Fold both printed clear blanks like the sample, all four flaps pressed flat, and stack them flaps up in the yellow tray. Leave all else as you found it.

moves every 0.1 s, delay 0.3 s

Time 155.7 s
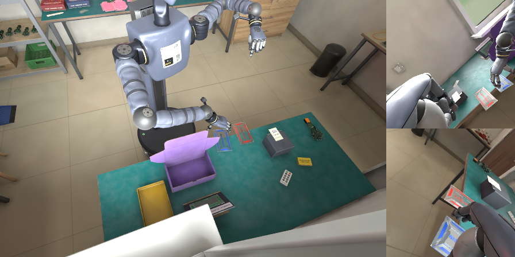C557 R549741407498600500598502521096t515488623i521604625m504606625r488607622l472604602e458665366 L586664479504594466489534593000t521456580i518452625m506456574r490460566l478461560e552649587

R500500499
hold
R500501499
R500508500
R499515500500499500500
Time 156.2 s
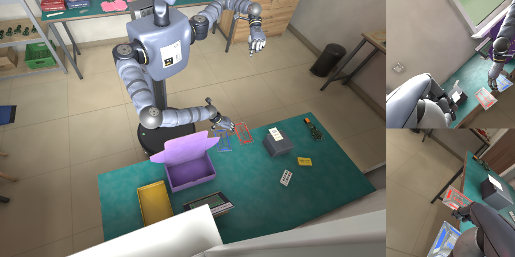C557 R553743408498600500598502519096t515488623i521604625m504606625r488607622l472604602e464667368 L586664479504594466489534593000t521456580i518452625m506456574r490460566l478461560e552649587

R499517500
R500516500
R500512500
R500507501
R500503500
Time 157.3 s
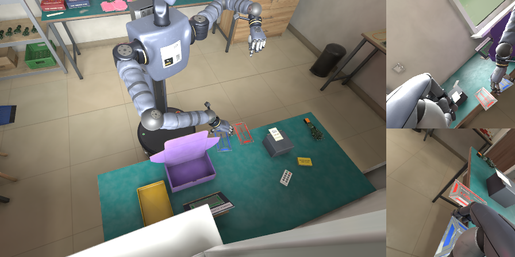C557 R553751408498600500598502519096t515488623i521604625m504606625r488607622l472604602e464672370 L586664479504594466489534593000t521456580i518452625m506456574r490460566l478461560e552649587

Rt500498501m500495500r500495500l500499500
Rt500499501i500497500m500501500r500498500l500499500
Rt500504502i500493501m500501500
Rt500501499i500498500m500499500l500499501
Rt500499500r500495500l500496502
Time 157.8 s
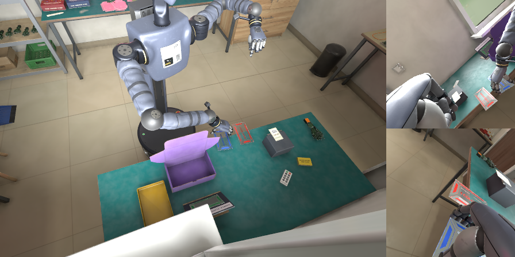C557 R553751408498600500598502519085t515495625i521597625m504594625r488594622l472596606e464672370 L586664479504594466489534593000t521456580i518452625m506456574r490460566l478461560e552649587

Rt500504501i500497500m500497500
Rt500510502i500494501m500497500
R500498500t500510502
R500494500t500507501i500495501m500498500r500504500l500503499
R500487500t500503500i500497500e500489497
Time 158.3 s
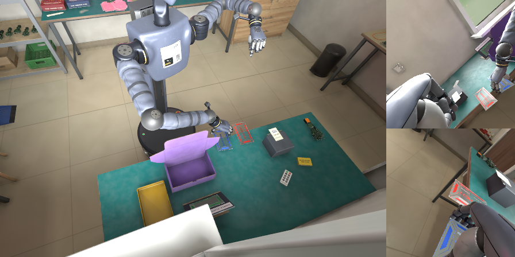C557 R553751408498600500598502519082t515496625i521593625m504593625r488590622l472592608e464672370 L586664479504594466489534593000t521456580i518452625m506456574r490460566l478461560e552649587

R499480500t500491497i500505499m500502500
R499482500t500492497
R500491500t500495498
R500498500t500498500i500501500
Rt500502500i500501500
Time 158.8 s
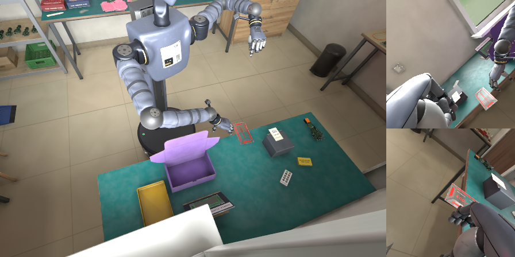C557 R553745408498600500598502519075t515501626i521590626m504592625r488593622l472595607e464668369 L586664479504594466489534593000t521456580i518452625m506456574r490460566l478461560e552649587

hold
hold
hold
hold
hold
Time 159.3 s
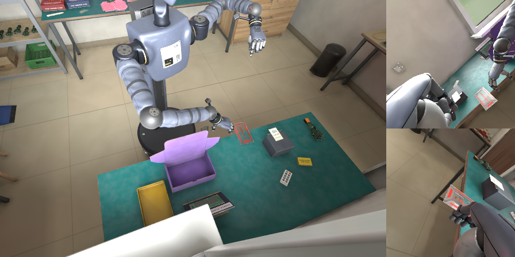C557 R553744408498600500598502519078t515500624i521593625m504593625r488593622l472595607e464667369 L586664479504594466489534593000t521456580i518452625m506456574r490460566l478461560e552649587

hold
hold
R505497502500499500500t500492500i500507500m500508500r500508500l500506497 L500501500503503501500
R511494505t500488499i500510500m500514500r500513500l501508496 L500502499506506502500
R518491507500498500500t500490498l500507496 L501503498508509504500
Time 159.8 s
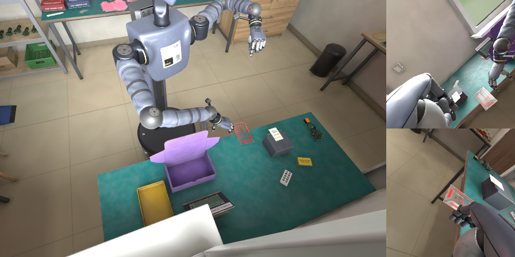C557 R553744408498600500598502519078t515500624i521594625m504593625r488593622l472595607e464667369 L586664479504594466489534593000t521456580i518452625m506456574r490460566l478461560e552649587

R521490509500497500500i500505499m500506500l500506497 L502504498510510504500
R523489510500497500500r500502500 L502505498511511504500
R524490510500497500500t500499500 L501504498512512503500
R525494510 L500504498513513503500
R526498510500498500500e522501517 L500505498513513502500
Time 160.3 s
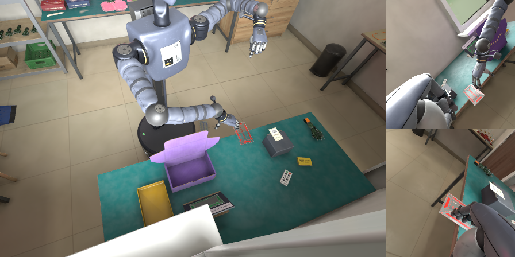C557 R561740411498600500597502523096t515489623i521605624m504607625r488606622l473602604e470666371 L586666479495598479501521598000t521456580i518452625m506456574r490460566l478461560e560649582

R526503510e522504519 L500505497512514502500
R525506510 L500505497512514501500
R523508510 L500505498513513501500
R521509509e514518520 L499505498513513500500
R517507507e510519517 L499505498512513499500
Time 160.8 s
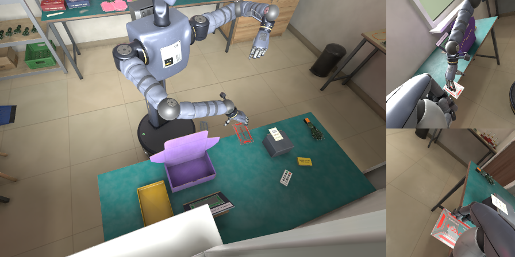C557 R575739417497600500596503526096t515488623i521606624m504607626r488607622l472604603e481666380 L586669478488599504525499597000t521456580i518452625m506456574r490460566l478461560e575650570

R511506505e507514513 L499504498511512499500
R506502502499500499500 L499503498509510499500
L499502498506508499500
hold
L500500500501501500500
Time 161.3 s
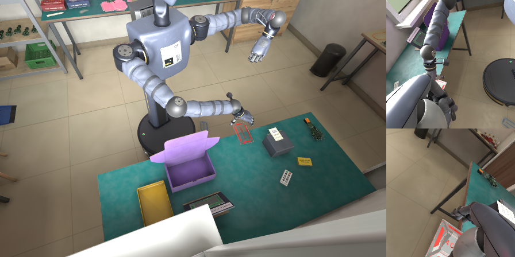C557 R584742421497600500596503526096t515488623i521606624m504607626r488607622l472604603e488674390 L586671478492596528546479586000t521456580i518452625m506456574r490460566l478461560e585652555

hold
hold
hold
L499500500
hold
R500500499
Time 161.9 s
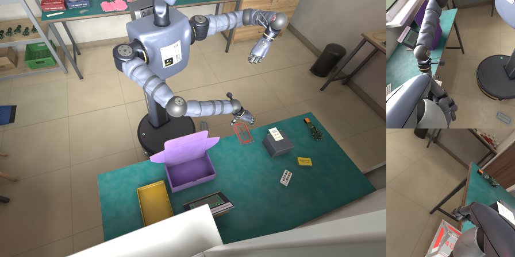C557 R584742421498600499596503526096t515488623i521606624m504607626r488607622l472604603e489674390 L586672478494595532551475582000t521456580i518452625m506456574r490460566l478461560e587652551

hold
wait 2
R499508500e500510503
R499516500e498520506
R500518501e497522508
R500515500e498520508
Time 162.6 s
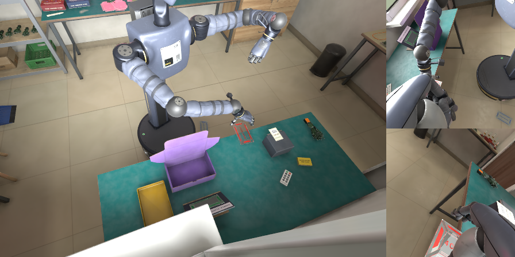C557 R584743420498600499596502526096t515488623i521606624m504607626r488607622l472604603e489674390 L586672478494595532551475582000t521456580i518452625m506456574r490460566l478461560e587652551

R500511500
R499508500
hold
hold
hold
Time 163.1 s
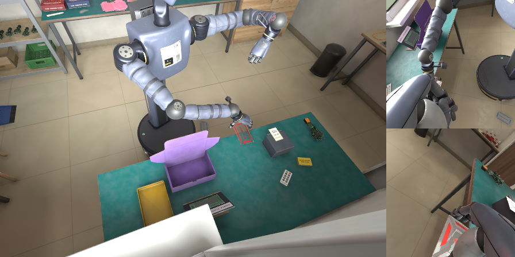C557 R584751420498600499596503526096t515488623i521606624m504607626r488607622l472604603e487684394 L586672478494595532551475583000t521456580i518452625m506456574r490460566l478461560e587652551

Rt500508501i500492501m500491500r500491500l500494503
Rt500511501i500488501m500488500r500488500l500491505
Rt500507501i500494501m500489500r500489500l500496502
Rt500505500i500496500m500496500r500496500l500498501
Rt500503501i500499500m500501500r500496500l500497501
Rt500508501i500496500m500501500
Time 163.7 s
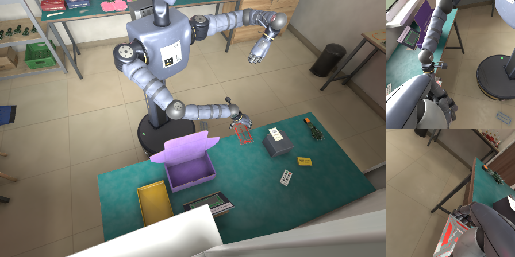C557 R584751420498600499596503526088t515495624i521597626m504599626r488599622l473597606e487684394 L586672478494595532551475582000t521456580i518452625m506456574r490460566l478461560e587652551

hold
Rt500508501i500496501m500499500r500499500
Ri500496501l500499501
hold
R500500500
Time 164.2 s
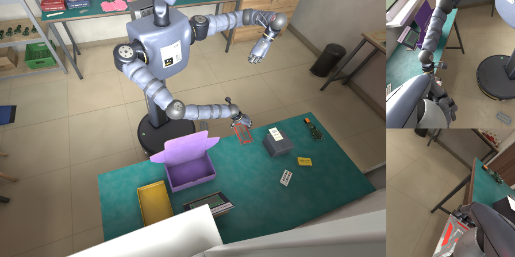C557 R584751420498600499596503526081t515499625i521595625m504596626r488594622l473593608e487684394 L586672478494595532551475582000t521456580i518452625m506456574r490460566l478461560e587652551

R500498500
R500494500
R500488500
R500483500
R499480495
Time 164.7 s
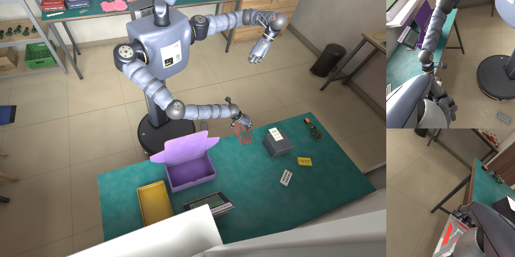C557 R584751420498600499596503526080t515500625i521595626m504595626r488594622l472592608e487684394 L586672478494595532551475582000t521456580i518452625m506456574r490460566l478461560e587652551

R499480488
R498478480t499506501
R498474475
R498472472
R498471473
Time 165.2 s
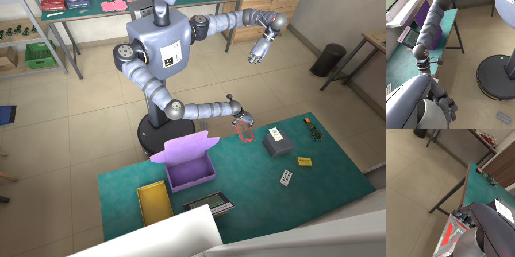C557 R584741417498600499596502526080t515500625i521595626m504595626r488594622l472592608e486680390 L586672478494595532551475583000t521456580i518452625m506456574r490460566l478461560e587652551

R498474475e495484489
R498479479
R499486486
R499494494
hold
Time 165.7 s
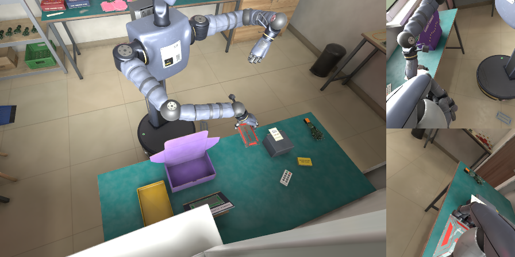C557 R583727403498600499596502526081t515499625i521595626m504595626r488594622l472592608e483673384 L586672478494595532551475582000t521456580i518452625m506456574r490460566l478461560e587652551

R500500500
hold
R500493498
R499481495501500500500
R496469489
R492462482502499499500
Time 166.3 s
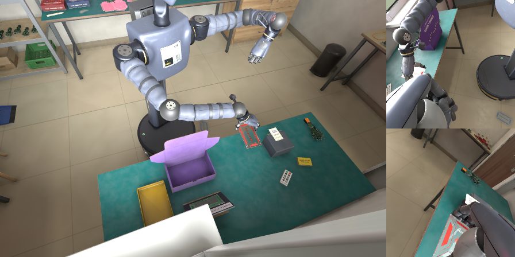C557 R583724401497600499596503526081t515499625i521595626m504595626r488594622l472592608e483671382 L586672478494595532551475582000t521456580i518452625m506456574r490460566l478461560e587652551

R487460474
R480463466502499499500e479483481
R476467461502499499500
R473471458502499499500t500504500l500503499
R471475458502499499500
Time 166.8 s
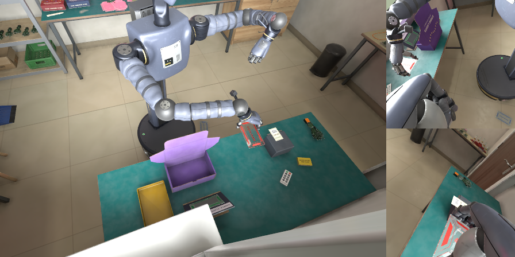C557 R579706391499600502596501527079t515500625i521594626m504595626r488594622l472592608e479664377 L586672478494595532551475583000t521456580i518452625m506456574r490460566l478461560e587652551

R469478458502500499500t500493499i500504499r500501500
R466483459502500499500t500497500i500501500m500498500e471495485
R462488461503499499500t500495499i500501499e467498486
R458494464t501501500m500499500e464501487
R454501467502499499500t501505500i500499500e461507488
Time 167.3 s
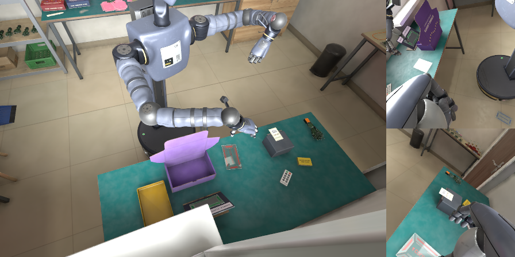C557 R563692369501600505596497528076t515503625i521593626m504595626r488593622l472595607e465659368 L586672478494595532551475583000t521456580i518452625m506456574r490460566l478461560e587652551

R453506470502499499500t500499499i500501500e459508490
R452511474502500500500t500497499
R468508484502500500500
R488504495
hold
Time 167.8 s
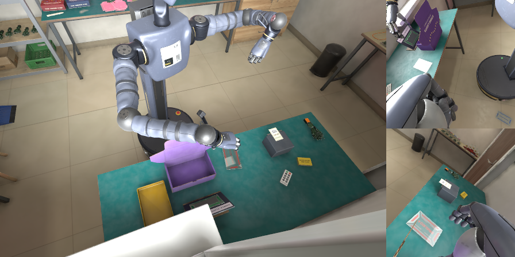C557 R540692351504600509595494530075t515503625i521593626m504593626r488594622l472595607e444661361 L586672478494595532551475582000t521456580i518452625m506456574r490460566l478461560e587652551

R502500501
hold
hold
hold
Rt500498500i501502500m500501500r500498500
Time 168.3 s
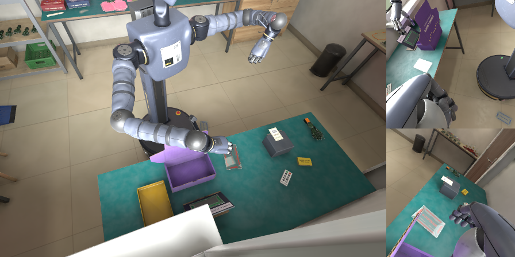C557 R534694349504599511595493530078t515501624i521593625m504593626r488594622l472595607e437663360 L586672479494595532551475583000t521456580i518452625m506456574r490460566l478461560e587652551

Rt500494500i501503500m501505500r500479496l501490503
Ri502509500m501509500r501458481l504464499
Rt501493500i502510499m502511500r502453457l507446477
Rt500494500r502470455l505458453
Rt500494499i501503499r501490467l502483458
